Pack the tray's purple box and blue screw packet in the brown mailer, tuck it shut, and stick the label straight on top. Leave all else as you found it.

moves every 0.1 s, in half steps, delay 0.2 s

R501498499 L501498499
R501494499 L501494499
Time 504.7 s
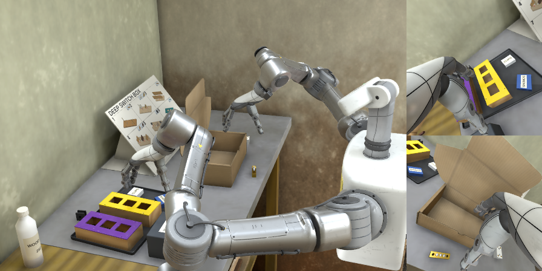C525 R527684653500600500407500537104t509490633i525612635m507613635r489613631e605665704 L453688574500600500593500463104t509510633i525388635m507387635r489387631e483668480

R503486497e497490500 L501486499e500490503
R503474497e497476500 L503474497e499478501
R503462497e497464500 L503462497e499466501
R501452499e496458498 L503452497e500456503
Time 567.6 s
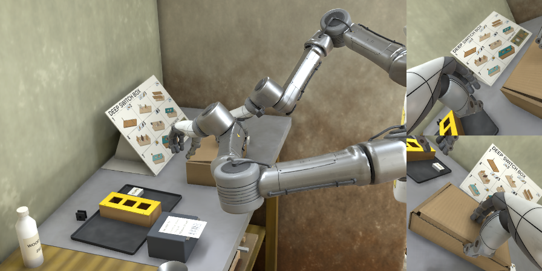C525 R517698653495600502405495530056t513514634i525586636m507587636r488583631e612608687 L478685615476595520567531432024t515470634i526429636m506430636r489430631e514649498

R503510500497500491500 L553508402510478516500e524534424
R503510500499500493500 L555510401510478516500e529538429
R503512500 L553510402510476516500e530536430
R503514500 L550514402510476516500e533536433
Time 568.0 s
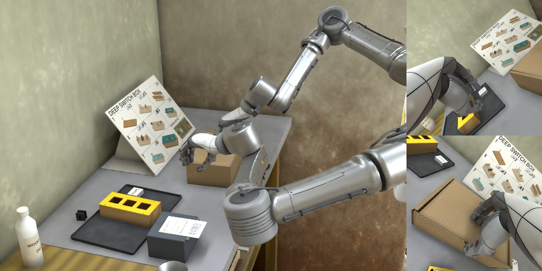C525 R517700653503600499405503530056t513514634i525587636m507585635r488583631e610606685 L487685593462589523572545447022t515469634i525430636m506430636r489430631e518656479

R503516500499500496500 L541520401508478514500
L529528400507480513500
Ri500499500 L512538400507484510500
L495546399505488509500e554498412
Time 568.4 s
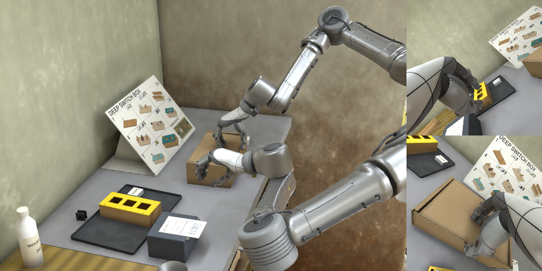C525 R517700653503600499405504530055t513514634i525586635m507585635r488583631e609606684 L497687573448582523573557463022t515469634i525430636m506430636r489430631e526663464

L484552402503490506500e553484419
Rm500501501 L480552409503490506500e548480429
L482544423501492504500e539482446
L487532446501494504500e526486464
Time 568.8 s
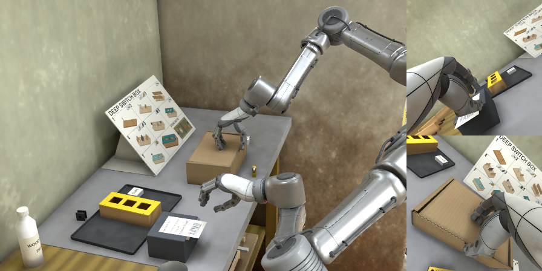C525 R516700653503600498405504530055t513514634i524586635m507585635r488583631e609606684 L497695552441577522572563473022t515469634i525430636m506430636r489430631e537664447

Ri501500501m500502501 L494518470e515492481
L496506490e506500494
Le500502500
L501498501
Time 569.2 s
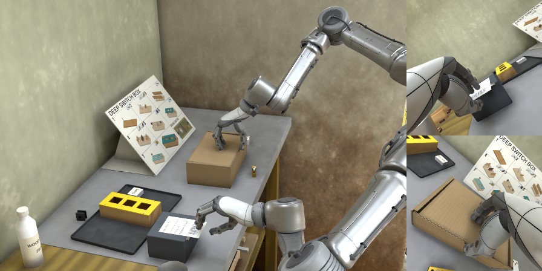C525 R516700653503600499405504530055t513514634i524585635m507585635r488583631e609606684 L493702539437575521571566477022t515469634i525430636m506430636r489430631e544660437

Ri501500501 L501498501
Rm500503501
hold
L500500506
L500500508
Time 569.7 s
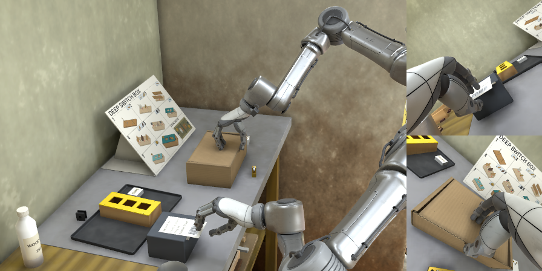C525 R516700653503600499405503530055t513514634i525585636m507586636r488583631e609606684 L493702539437575520572566477022t515469634i525430636m506430636r489430631e544660438

Ri501501501
Rm500503500
hold
hold
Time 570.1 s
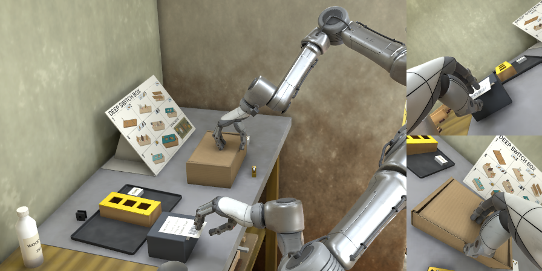C525 R516700653503600499405503530055t513514634i525585636m507586636r488583631e609606684 L493703540437575520572566477022t515469634i525430636m506430636r489430631e543661438

R507502499500496497500t501503500i500494500m500497500r501497500 L491504503
R507484502499492499500t501505500i500494499m500495500r501496500 L482506504
R507454516499484501500t501505500i500493499m500495500r500497500e525464503 L476506506
R509426533498478507500t501505500m500494500e544456511 L477502508
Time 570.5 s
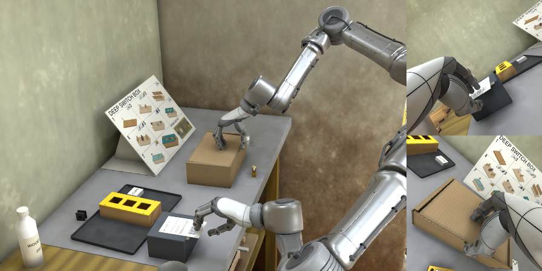C525 R517699653503600498404504528050t513516634i525581636m507585636r489580631e610606685 L491704540438575520572566477022t515469634i525430636m506430636r489430631e543662439

R516430557500476511500t500501500m500499500e559464521 L480498508
R519450575498476513500t500508499i500495499m500498499e559480524 L484496507
R515472568497482508500t500501500i500500499m500498500 L491498505
R509484547498488504500t500503500i500499500m500498500 L497500503
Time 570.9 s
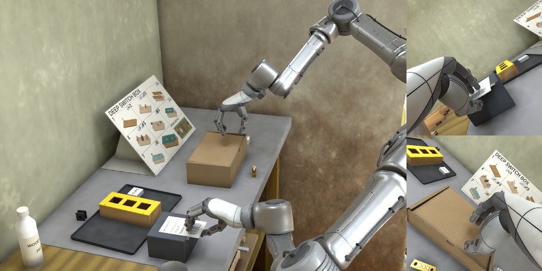C525 R518687662498600498401498514043t514520634i525579636m507581636r488579631e619599688 L486704542438575520572566477022t515469634i525430636m506430636r489430631e542662440

R504492521t500499500i500503500
Rm500499500
Ri500501500
hold
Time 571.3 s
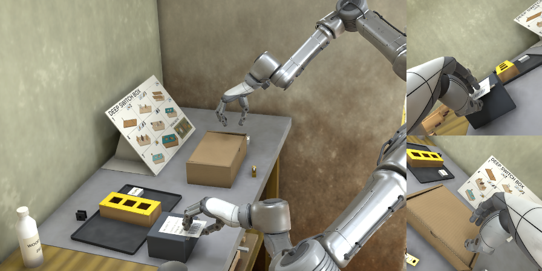C525 R519684670495600497400495506039t514523634i525578635m507579635r488579631e626596690 L485704542438575520572566477022t515469634i525430636m506430636r489430631e541662440

hold
hold
R504500502 L503498500
L504498499
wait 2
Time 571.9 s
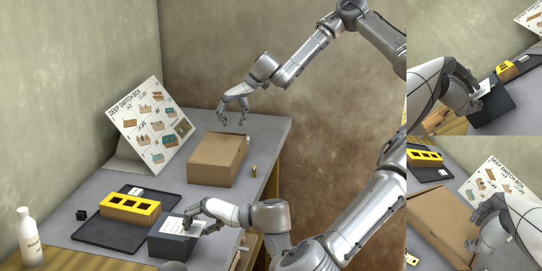C525 R520684670495600497400495507039t514523634i525579635m507578635r488579631e626597690 L485704542438575520572566477022t515469634i525430636m506430636r489430631e541662440

hold
R505498511498494504500 L503498500t500498501i500505500m500504500r500503500
R508496528498488507500 L504498499t501496501i500507500m500506500r500505500
R514494553498478510500 L506496497t501496500i500507499
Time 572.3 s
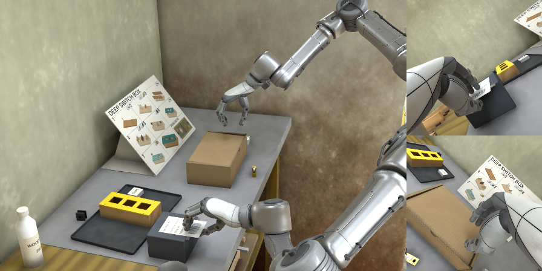C525 R520684671494600497400495505039t514523634i525579635m507578635r488579631e626597691 L485704542438575520572566477021t515469634i525431636m506431636r489430631e541662440

R517492567498472513500e511478495 L509496497t501494499i500507499m500506499r500505500
R514490567498476513500e526522519 Lt501494500i500506500m500506500r500505500
R513492557498480510500e539562538 L506498497i500501500m500503500r500505500
R516498546498480507500e536574538 Lt501495500i500500499m500500499r500505500
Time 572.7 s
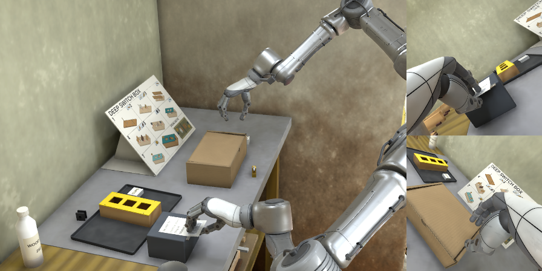C525 R521683683487599494402486489039t514523634i525579635m507578635r488579631e632596692 L486704541437575521572566477009t516463634i525439636m507437636r489437631e542661440

R514496547500476508500 L503500497t500498500i500502499m500503499r500505500
R516492560500472511500 L503498497t501493498i499508498m500506498r500507500
R517490567498472513500 L504498496t501493497i499509498r500501499
R514492553497476511500 Lr500503499
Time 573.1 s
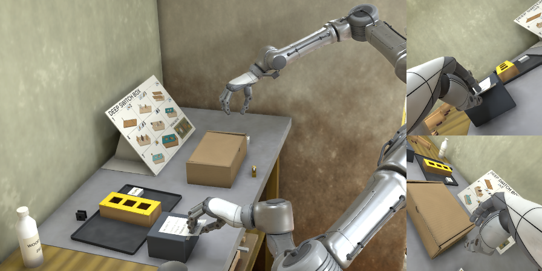C525 R524682694482598491406480473039t514523634i525579635m507578635r488579631e640612700 L487703541437575521571566477006t517461635i525439636m507437637r489442632e542661439

R509494530498484507500 L506496497t500494498m499505498r500504498
R505494511 L510486496t500496499r500502499
L511470495t500496499i498508498r500503499
L516452493t499495498i498508497m500504498e496468493
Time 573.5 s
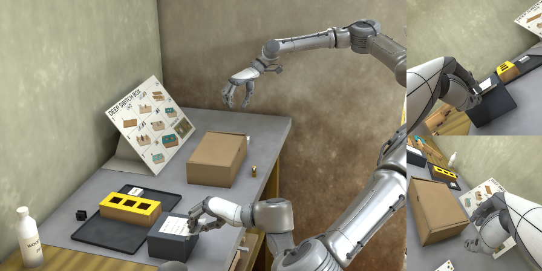C525 R525681702478597486411474462039t514523634i525579635m507578635r488579631e642621702 L487703541437575520571566476002t517458633i526440636m506439636r489442632e542661439

R503498497 L516436496t500494498i499505498r500501500e493456493
L516424496t499492497m500502499
L516416502t499492497r500501500
L518416513500500503500t499491497i499505498m500503499
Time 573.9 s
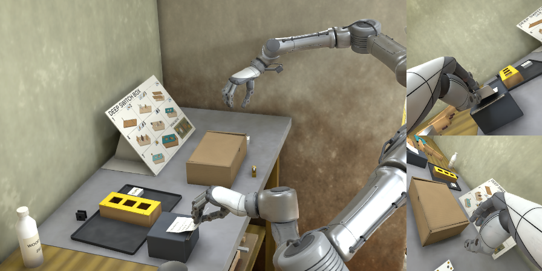C525 R526681702478597487411475462039t514523634i525579635m507578635r488579631e642621702 L490692540438575521572566477000t517457633i525444635m506442635r489445631e542655437

L519426534503500506500t499490497i498506498
L521450566503500509500t499489497i498507498r500501500e450538567
L519472592503500511500t499488496i498508497m500504499e435566600
L519488607504500513500t499487495i499509496m500505498r500501499e436578622
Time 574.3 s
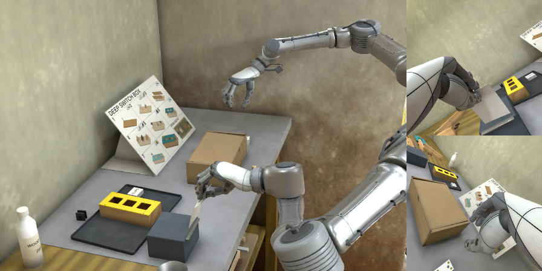C525 R526681702478597487411475462039t514523634i525579635m507578635r488579631e642621702 L493676545436574521570568477000t518456633i524444635m506442635r489446631e539649439

L519494607505498514500t499487495r500501499e446574626
L520494605505498514500t499487495e457564629
L520494605504500516500t499487495e467552628
L519494604504500513500t498487495e477542624
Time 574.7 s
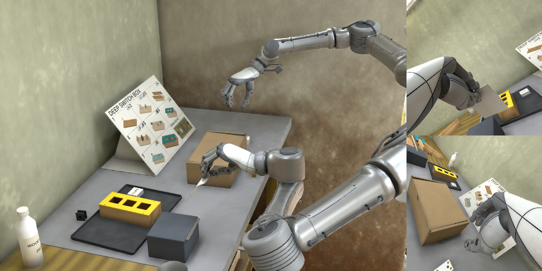C525 R525681702478597487411475462039t514523634i525579635m507578635r488579631e641621702 L496674567429567522564574480000t518455633i525444635m507442635r489447630e527663461

L519496604504500513500t498487495i498508497e483532621
L519496604504500513500t498487495e489522619
L519498604504500510500t498487495e497520616
L520500602504500510500t498487495e504516612
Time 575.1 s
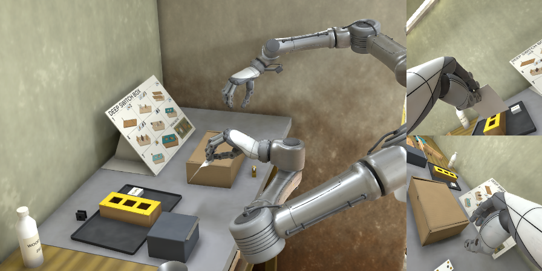C525 R526681702478597487411475462039t514523634i525579635m507578635r488579631e642621702 L500673589423559524556581482000t518455633i525444635m507442635r489447630e522673488

L522502601504500510500t498487495e509512608
L522504601504500507500t498487495e514508605
L522506601503502506500t498487495e522508601
L522508601501502504500t498487495e526504597
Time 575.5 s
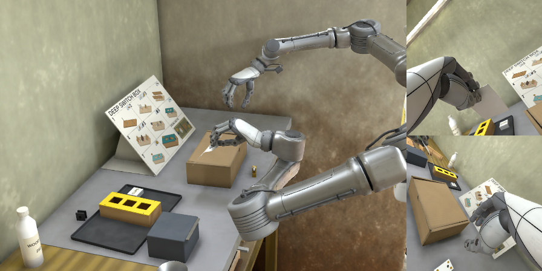C525 R526681702478597487411475462039t514523634i525579635m507578635r488579631e642621702 L503673612419553524550585484000t518455633i525444635m507442635r489447630e522676512

L522510601501502504500t497487495e530502595
L523510600501502504500t497487495e536500596
L523512600503500503500t497487495e540498594
L522510598503500503500t497487495e545496590
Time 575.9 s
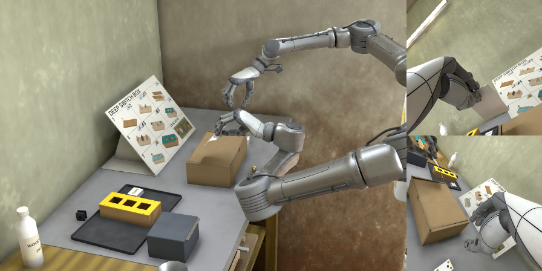C525 R526681702478597487411475462039t514523634i525579635m507578635r488579631e642621702 L508675634417550525547587485000t518455633i525444635m507442635r489447630e527677534

L521508585503502503500t497487495e543496577
L514506561t497487495e533494555
L508502534501502501500t497487495
L503500511t497487495
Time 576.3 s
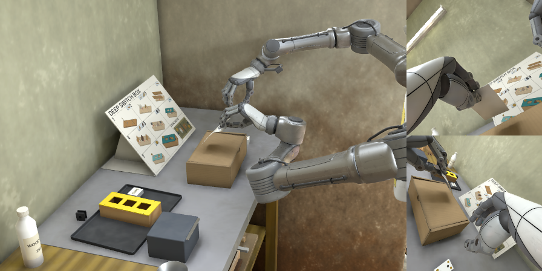C525 R526681703478597487411475462039t514523634i525579635m507578635r488579631e642621702 L512677655415547525545588486000t518455633i525444635m507442635r489447630e538676555

Lt497487495
Lt496487495
Lt496487495
Lt496487495
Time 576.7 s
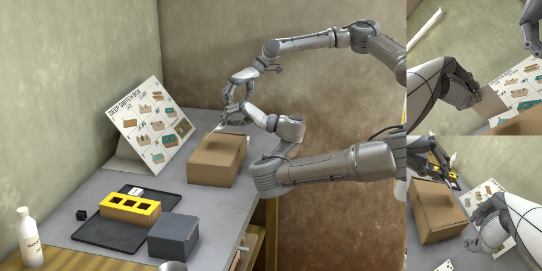C525 R526681702478597487411475462039t514523634i525579635m507578635r488579631e642621702 L513677657415547526545588486000t518455633i525444635m507442635r489447630e539676557

Lt496487495
R502496496 L499498493t496487495
R500496494 Lt496487495
Lt496487495
Lt496487495
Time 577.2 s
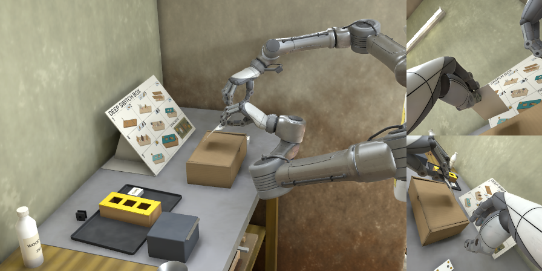C525 R526681702478597487411475462039t514523634i525579635m507578635r488579631e642621702 L512678656415547526545588486000t518455633i525444635m507442635r489447630e539676556

Lt496487495
Lt495487495
L499504496503498503500t495487495
R502496496 L497514497507498504500t495487495
L493528498512496510500t495487495
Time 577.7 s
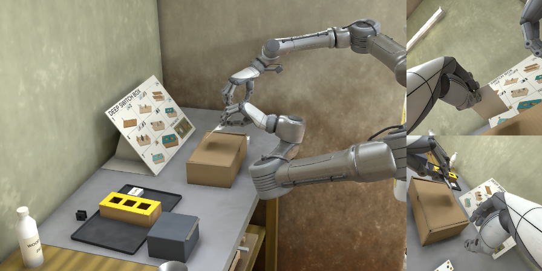C525 R525681702478597487411475462039t514523634i525579635m507578635r488579631e642621702 L512678656415546526544589487000t518455633i525444635m507442635r489447630e539676556

L492538500517494515500t495487495
L499544499514494512500t495487495
L509544495508498509500t495487495
L514540492t495487495
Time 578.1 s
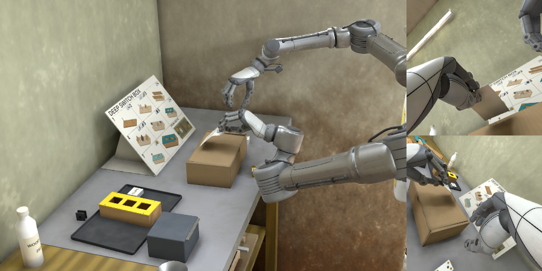C525 R525681702478597487411475462039t514523634i525579635m507578635r488579631e642621702 L510684657411537526538592496000t518455633i525444635m507442635r489447630e542680557

L514536489501500501500t495487495e515516505
L513530493t494487495
L511526495t494487495
L507516496t494487495
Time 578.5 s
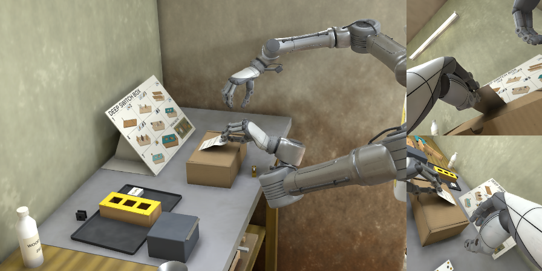C525 R525681702478597487411475462039t514523634i525579635m507578635r488579631e642620702 L513692656410534527535594499000t518455633i525444635m507442635r489447630e546685558

Lt494487495
Lt494487495
Lt494487495
Lt495489496i498507498m499504499
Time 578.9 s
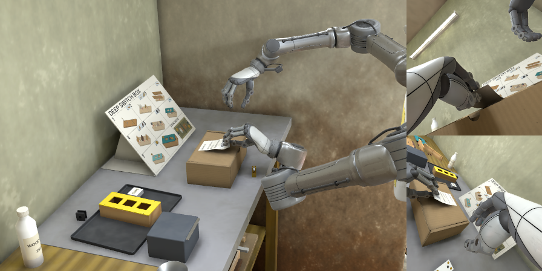C525 R525681702478597487411475462039t514523634i525579635m507578635r488579631e642620702 L514696655410534527535594499000t518456633i525444635m507442635r489447630e548686558

L500494497497498489500t498496498i499503499m500502499
L499492499494498473500t500501500i500500499m500499500
L497490500492498463500i500499500r500499500
L496492498494498462500r500498500
L494492500494498462500t500501500i500499500m500499500e497490506
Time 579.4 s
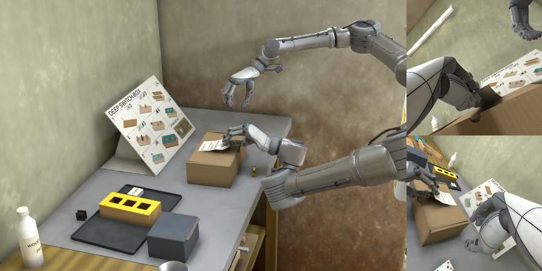C525 R525681702478597487411475462039t514523634i525579635m507578635r488579631e642620702 L514695656415546525547588496000t517457633i525444635m507442635r489447630e547686557

L492494500492498463500t500502500i500497500m500497500r500497500e497488508
L490494501491496462500t499507500i500492500m500493500r500492501
L487496501492496460500t498513500i500489500m500490500r500490500
L486496502494498462500t497518500i500488500m500489500r500490500
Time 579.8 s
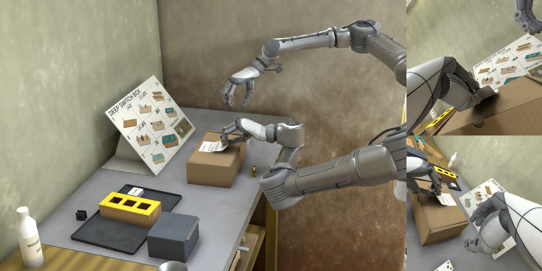C525 R525681702478597487411475462039t514523634i525579635m507578635r488579631e642620702 L513695656428567521567574493000t517458633i525442635m507440635r489445630e546685557

L484498501492498463500t497520500i500488500m500489500r500489501
L486500500492498463500t497519499i500488500m500489500r500488501e500480517
L489500500492498463500t497517498i500490500m500491500r500487501
L489498500494498462500r500490500
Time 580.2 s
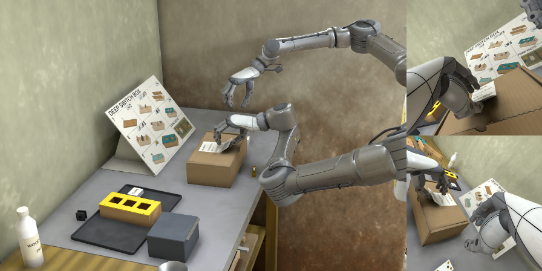C525 R525681702478597487411475462039t514523634i525579635m507578635r488579631e642620702 L510696657450585515585552491032t514476634i525428635m507427635r489432630e547683560

L490500498494496462500t499506499
L492502497492496463500t500499500e494464520
L494504497492498463500t501496501e485454519
L494506497492498463500t501494501
